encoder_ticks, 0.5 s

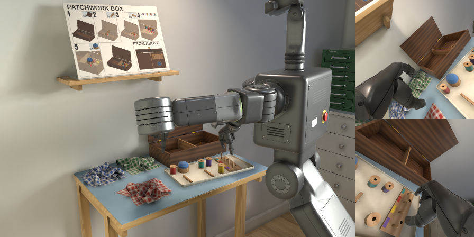R joints 81 25 -107 130 48 -113 133, 326 -122 85, -7 -13 -99, 86 -51 0, 44, tips 15 6 124, 15 86 125, 6 43 75, -10 41 66, -22 39 59. L joints 95 67 -110 122 46 -23 42, 462 177 171, 26 -22 -94, -73 60 -34, 73, tips 15 -2 125, 24 -90 126, 6 -91 125, -10 -40 66, -21 -39 60. Torso joints 321. Base. Camera -393 1082 604, 62 -74 -26, -77 -64 -2
2965,2336,830,3527,2597,766,3564,44,15,6,124,15,86,125,6,43,75,-10,41,66,-22,39,59,3125,2815,793,3431,2572,1789,2530,73,15,-2,125,24,-90,126,6,-91,125,-10,-40,66,-21,-39,60,321,0,0,2048

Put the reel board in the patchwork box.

2998,2321,778,3517,2610,807,3596,32,15,12,125,15,80,125,6,43,74,-10,40,66,-22,39,59,3125,2816,793,3431,2572,1789,2530,73,16,-3,124,24,-91,126,6,-91,125,-10,-40,66,-21,-39,60,321,0,0,2048
